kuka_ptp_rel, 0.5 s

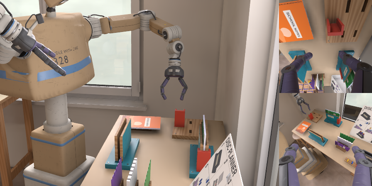R joints 44 123 -20 130 -31 50 -159, 286 -318 1265, 38 64 -67, 76 -63 -17, 126, tips 0 -74 146, 0 74 147. L joints 101 52 -113 90 -58 18 -33, 443 323 979, 11 -33 -94, 96 29 1, 63, tips 0 40 146, 0 -40 147. Torso joints 575. Base. Camera 954 -1121 1500, -41 86 -31, 90 43 0

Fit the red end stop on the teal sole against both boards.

R: PTP_REL {A1 0.20, A2 0.06, A3 -0.11, A4 0.09, A5 0.01, A6 0.04, A7 0.03}
L: PTP_REL {A1 -3.41, A2 -1.95, A3 -2.90, A4 -13.65, A5 1.70, A6 6.03, A7 -9.99}
L: GRIP(63.5)
